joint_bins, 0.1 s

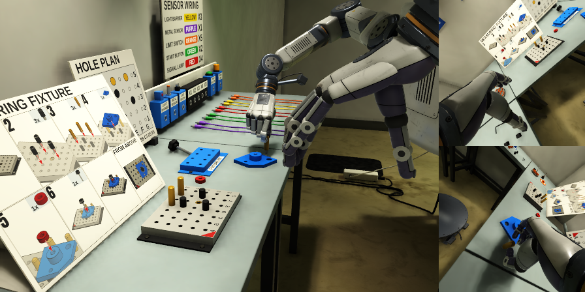R joints 34 100 -59 120 123 -43 -68, 351 -360 39, 0 0 -100, 37 93 0, 13, tips 17 27 107, 17 67 108, 6 43 74, -10 40 66, -21 39 60. L joints 45 101 -26 128 107 -63 4, 397 338 252, 0 0 -100, -87 50 0, 96, tips 15 12 123, 21 -106 124, 4 -106 125, -13 -107 122, -28 -104 102. Torso joints 680. Base. Camera 574 743 415, -7 -94 -33, -100 8 -1

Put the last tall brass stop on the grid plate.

128 128 128 128 128 129 128 35 128 128 128 128 128 128 128 128 128 128 128 128 128 128 128 128 128 128 128 128 128 128 255 128 128 128 128 128 128 128 128 128 128 128 128 128 128 128 128 128 128 128
